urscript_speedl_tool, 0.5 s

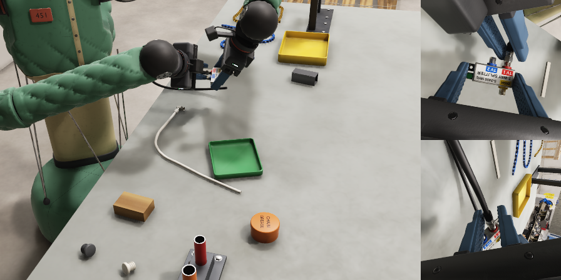R -37 602 1160, 44 53 72, 8 -82 56, 20. L 3 601 1132, -46 83 31, 13 -28 95, 62. Camera 700, -2 58 81, 100 3 0

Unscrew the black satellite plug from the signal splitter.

speedl(in_tool([-0.003, -0.002, -0.001, -0.51, -0.02, 0.16]), a=5) # right
rq_move(255) # right
speedl(in_tool([-0.001, 0.001, 0.000, 0.00, 0.00, 0.00]), a=5) # left
rq_move(133) # left
